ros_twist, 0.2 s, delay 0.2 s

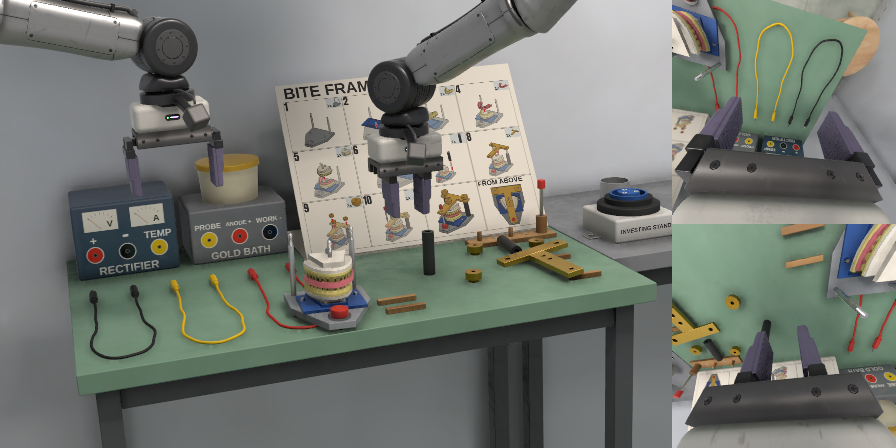R 14 -136 971, 0 0 -100, 3 100 0, 33. L -7 190 1054, 0 0 -100, 0 100 0, 94. Base. Camera -1326 369 1337, 93 -27 -26, -30 -95 -6

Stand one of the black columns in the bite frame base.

right_twist: {linear: {x: 0.039, y: -0.049, z: -0.052}, angular: {x: 0.00, y: 0.00, z: 0.00}}
right_gripper: {position: 0.033}
left_twist: {linear: {x: 0.000, y: 0.000, z: 0.000}, angular: {x: 0.00, y: 0.00, z: 0.00}}
left_gripper: {position: 0.094}
cmd_vel: {linear: {x: 0.000, y: 0.000}, angular: {z: 0.00}}
